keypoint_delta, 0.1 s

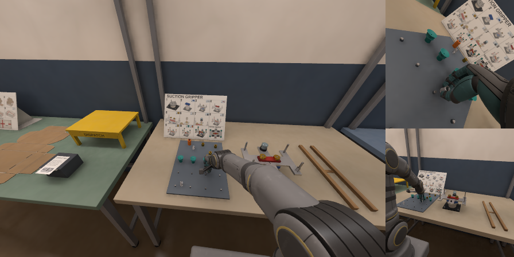R 78 542 421, 0 100 0, -18 0 98, 8, tips 13 27 104, 20 48 105, 6 48 105. Base. Camera 562, 0 57 82, 100 0 0

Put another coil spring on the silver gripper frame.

R500500500499500508501500492t501508497i500498500m500498498 B500500500
